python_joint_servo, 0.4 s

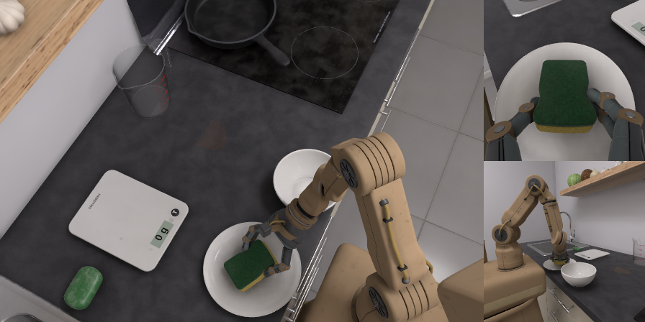R joints 38 33 135 55 57 -89, 315 3 43, 35 62 -70, 87 -49 0, 53, tips 0 -34 122, 10 34 123, -10 35 123. Torso joints 496. Camera 148 286 1067, 26 -40 -88, -89 -46 -5
arm.servo_j([0.668, 0.574, 2.351, 0.958, 0.989, -1.549])
arm.gripper.move(0.053)
arm.move_thumb(0.000, -0.034, 0.122)
arm.move_index(0.010, 0.034, 0.123)
arm.move_middle(-0.010, 0.035, 0.123)
torso.move(0.496)

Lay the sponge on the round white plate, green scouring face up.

arm.servo_j([0.688, 0.626, 2.337, 0.975, 0.971, -1.592])
arm.gripper.move(0.029)
arm.move_thumb(0.000, -0.024, 0.121)
arm.move_index(0.010, 0.025, 0.122)
arm.move_middle(-0.010, 0.025, 0.122)
